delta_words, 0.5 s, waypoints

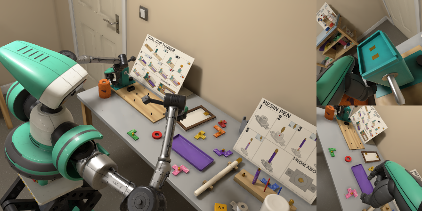R 97 760 868, 1 100 0, 21 0 98, 23, tips 15 21 124, 15 73 125, 6 43 74, -10 41 66, -21 39 60. L -219 1018 1546, 0 100 -2, 75 -2 -66, 12, tips 16 -27 124, 16 -64 125, 6 -45 62, -10 -43 56, -22 -42 51. Base. Camera 1068, 4 61 79, 100 -6 0

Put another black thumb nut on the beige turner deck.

R right 0t500501500i500500500m500500500r500500500l500500500 L right 4 down 1 away 1 tipaway 0 close 12t502480494i503519493m500500500r500501500l500500500 B500500500
